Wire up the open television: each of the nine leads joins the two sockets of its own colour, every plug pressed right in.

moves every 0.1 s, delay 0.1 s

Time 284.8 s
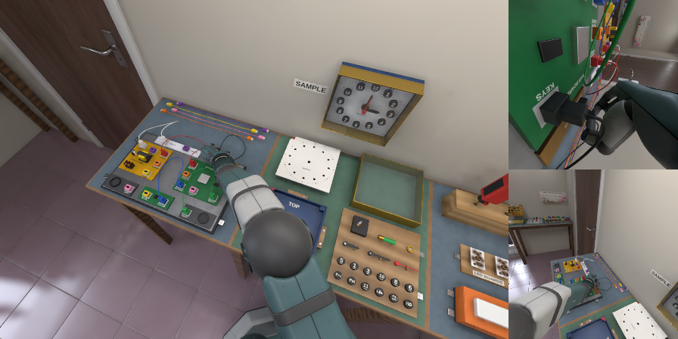C558 R468679381527560576407494537003t518534606i518558608m506546562e507588272 E577558

R499498497
R499498497
R498498496
R498498496
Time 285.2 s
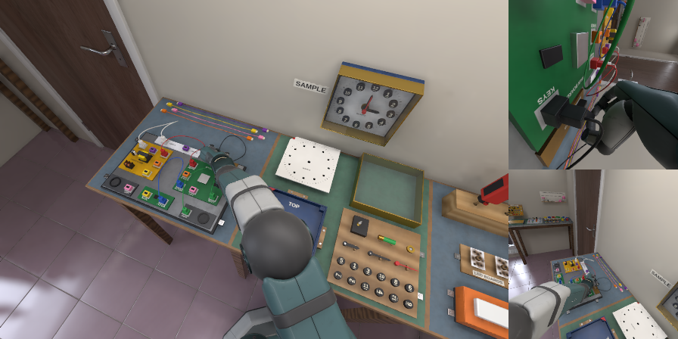C558 R467679380526560576407494537003t518534606i518559608m506546562e506586272 E577558

R499498496
R499498497
R499496498
R500494499
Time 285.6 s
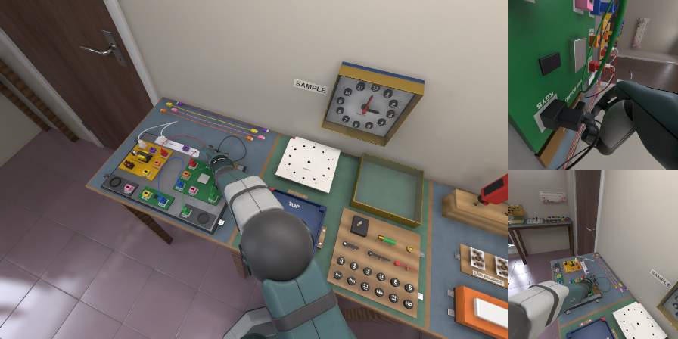C558 R467678379526560576407494537003t518534607i518559608m506546562e506585271 E577558

R500492500
R499492499495500498500
R497495497489500496500
R496497495485501496500
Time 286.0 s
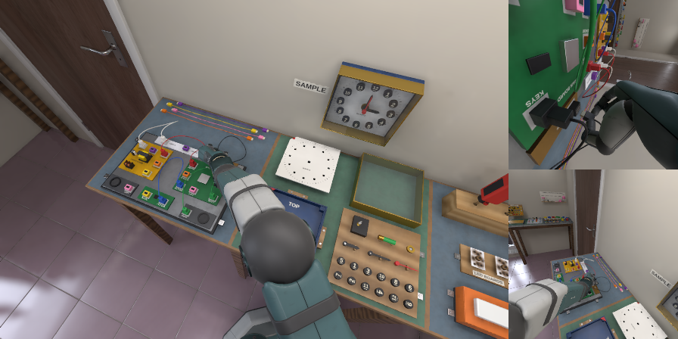C558 R466675378526561574407496537003t518534607i518559608m506546562e506583270 E577558

R496498495485501496500
R497498497491500497500
R499499499497500499500
hold
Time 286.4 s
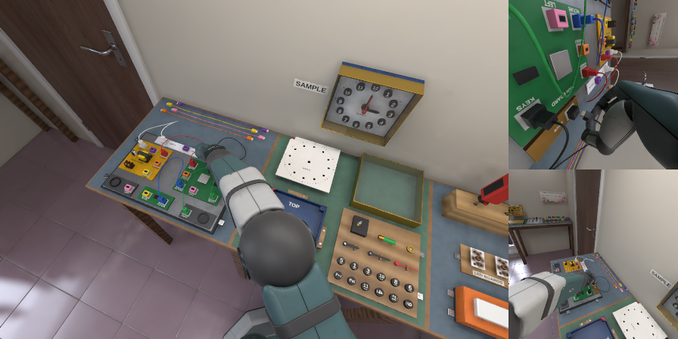C558 R465675376531572562407508537003t518534607i518559608m506546562e506582270 E577558

hold
R495500500503500502500
R491500500505499503500
R493503499504499502500
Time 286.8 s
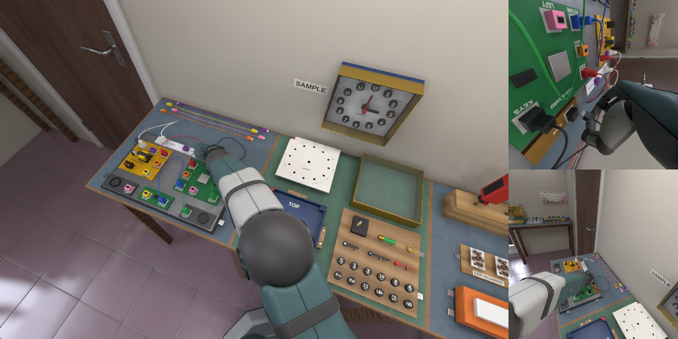C558 R463675376529571564407504537003t518534607i518559608m506546562e505582269 E577558

R497506499
R500506500
hold
R505501501500501500500
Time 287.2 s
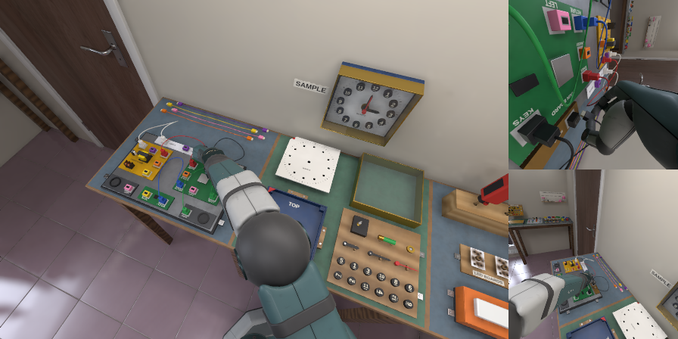C558 R462677376528570565407503536003t518534607i518559608m506546562e505583270 E577558

R509500502
R511500502500502500500
R511499502
R507499502500501500500
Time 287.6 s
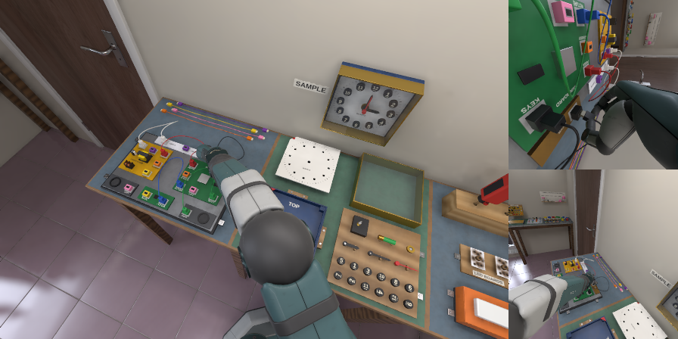C558 R466677377529570565408503538003t518534607i518559608m506546562e506583270 E577558

R502500501499501500500
R497500500492501498500
R495500499486501496500
R496500499489501497500
